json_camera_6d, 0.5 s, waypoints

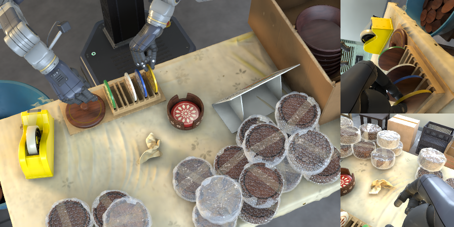R -222 -62 1463, 41 25 88, 50 74 -44, 19, tips 15 23 125, 15 71 126, 6 43 75, -10 41 66, -21 39 59. L -67 -143 1610, 22 85 48, 92 -35 18, 0, tips 15 -36 124, 16 -54 126, 6 -44 72, -10 -40 64, -21 -39 58. Camera 1408, -2 -51 -86
{"right": {"position": [-0.222, -0.062, 1.463], "rotation": [0.762, -0.622, -0.180, 0.501, 0.743, -0.445], "gripper": 0.019, "thumb": [0.015, 0.023, 0.125], "index": [0.015, 0.071, 0.126], "middle": [0.006, 0.043, 0.075], "ring": [-0.010, 0.041, 0.066], "little": [-0.021, 0.039, 0.059]}, "left": {"position": [-0.067, -0.143, 1.610], "rotation": [-0.320, -0.405, 0.857, 0.921, -0.345, 0.180], "gripper": 0.000, "thumb": [0.015, -0.036, 0.124], "index": [0.016, -0.054, 0.126], "middle": [0.006, -0.044, 0.072], "ring": [-0.010, -0.040, 0.064], "little": [-0.021, -0.039, 0.058]}}

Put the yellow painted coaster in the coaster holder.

{"right": {"position": [-0.222, -0.062, 1.463], "rotation": [0.762, -0.622, -0.180, 0.501, 0.742, -0.445], "gripper": 0.019, "thumb": [0.015, 0.023, 0.124], "index": [0.015, 0.071, 0.126], "middle": [0.006, 0.043, 0.074], "ring": [-0.010, 0.041, 0.066], "little": [-0.021, 0.039, 0.059]}, "left": {"position": [-0.064, -0.181, 1.534], "rotation": [-0.384, -0.371, 0.845, 0.898, -0.364, 0.248], "gripper": 0.000, "thumb": [0.016, -0.048, 0.120], "index": [0.018, -0.042, 0.121], "middle": [0.006, -0.044, 0.067], "ring": [-0.010, -0.040, 0.059], "little": [-0.020, -0.040, 0.054]}}
